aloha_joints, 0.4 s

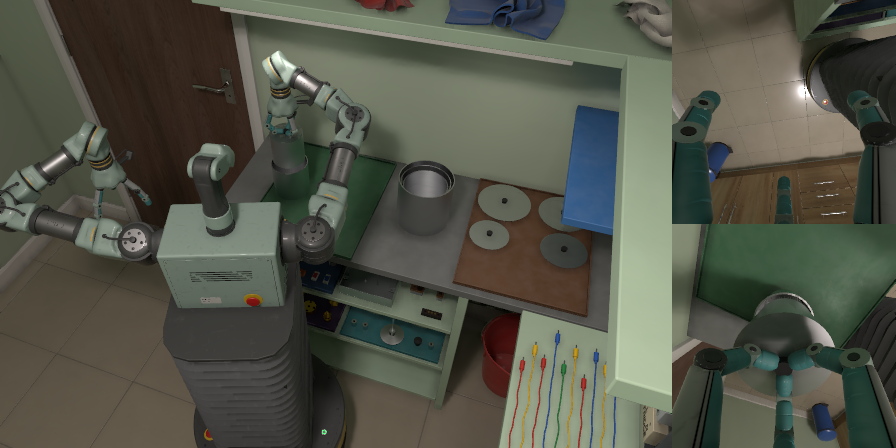R joints 105 21 -83 76 -128 133 34, 550 -107 247, 0 0 -100, -90 43 0, 12, tips 0 -15 131, 13 6 130, -11 7 131. L joints 121 80 -92 133 -117 136 -85, 295 370 210, 0 0 -100, 0 -100 0, 142, tips 0 82 147, 71 -41 147, -71 -41 147. Torso joints 306. Base. Camera -857 -299 1351, 68 2 -74, 0 -100 -3
[2.105, 1.398, -1.603, 2.315, -2.048, 2.371, -1.481, 1.00, 0.000, 0.082, 0.147, 0.071, -0.041, 0.147, -0.071, -0.041, 0.147, 1.839, 0.366, -1.449, 1.334, -2.226, 2.317, 0.597, 0.08, 0.000, -0.015, 0.131, 0.013, 0.006, 0.130, -0.011, 0.007, 0.131, 0.306, 0.000, 0.000, 0.000]

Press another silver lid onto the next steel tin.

[2.105, 1.398, -1.603, 2.315, -2.048, 2.371, -1.481, 1.00, 0.000, 0.082, 0.147, 0.071, -0.041, 0.147, -0.071, -0.041, 0.147, 1.744, 0.390, -1.430, 1.411, -2.252, 2.250, 0.677, 0.00, 0.000, -0.002, 0.122, -0.004, -0.003, 0.117, 0.005, -0.004, 0.117, 0.306, 0.000, 0.000, 0.000]
